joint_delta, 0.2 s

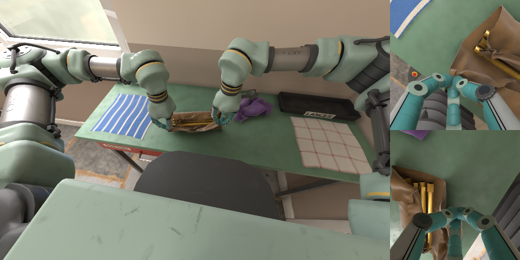R joints 101 20 -98 110 -112 99 68, 426 -37 839, -1 0 -100, -99 16 1, 0, tips 0 -3 146, 3 7 148, -9 5 151. L joints 93 44 -92 129 -123 108 36, 380 177 820, 0 0 -100, 97 -25 0, 0, tips 0 3 148, 9 -6 147, -4 -5 149. Torso joints 223. Base. Head 10 56. Camera 95 13 1247, 55 10 -83, 17 -99 0

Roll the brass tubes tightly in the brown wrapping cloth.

R516498498471513503441553t500530477i464474461m543475457 L512497499467511503468552t500467475i464522466m539525459
